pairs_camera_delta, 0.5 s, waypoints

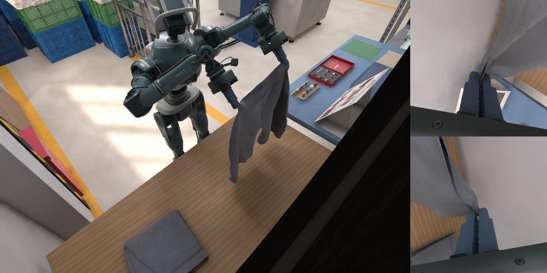R 113 -117 870, 54 82 20, 47 -10 -88, 3. L 346 -321 1022, 56 81 19, -46 11 88, 3. Base. Camera 1945, -5 -65 -76

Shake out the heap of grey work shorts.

R: position x=+0 y=+5 z=+8 rotation rx=+0.0 ry=-0.3 rz=+0.3 grip=-2 | L: position x=-1 y=+5 z=+6 rotation rx=+0.1 ry=-0.1 rz=+0.1 grip=+1 | base forward=+0 left=+0 turn_left=+0.0
